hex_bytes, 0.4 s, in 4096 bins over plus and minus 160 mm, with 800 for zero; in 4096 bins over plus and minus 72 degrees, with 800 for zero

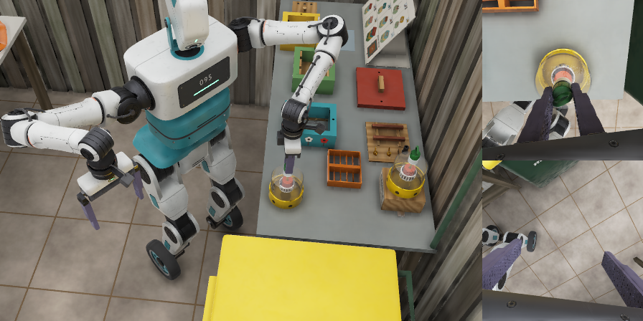R -329 1159 777, 0 100 0, -73 0 -68, 128. L 150 1381 1094, 0 100 1, 2 1 -100, 29. Base. Camera 1549, 0 78 63, 100 1 0

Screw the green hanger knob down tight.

8008008008008008000008038038367F77F99D0D93800800800
